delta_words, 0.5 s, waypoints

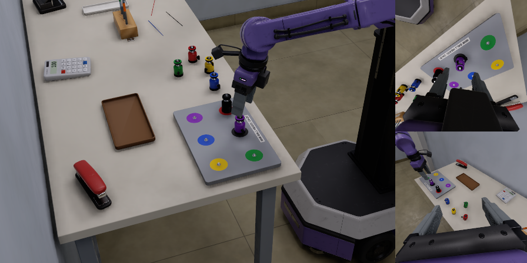R 6 637 1536, -38 56 -74, -93 -19 32, 94. L 75 837 1103, -17 98 4, -45 -4 -89, 56. Camera 946, -3 64 77, 100 5 0

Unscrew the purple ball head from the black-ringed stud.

R right 1 up 1 tipaway 0 L left 4 down 14 away 5 tipnear 3 cw 7 tipright 9
